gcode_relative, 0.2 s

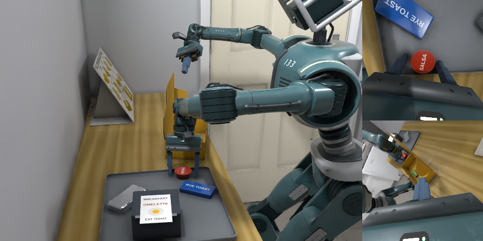R 482 -309 1038, 14 76 -63, 80 -46 -38, 0. L 440 154 821, 0 23 -97, 100 1 1, 74. Base. Camera 317 1197 1425, 11 -92 -38, -99 -12 -1

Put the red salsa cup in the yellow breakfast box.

T2 G91 G1 X0.0 Y0.0 Z0.0 A0.0 B0.0 C-0.2 S72.1
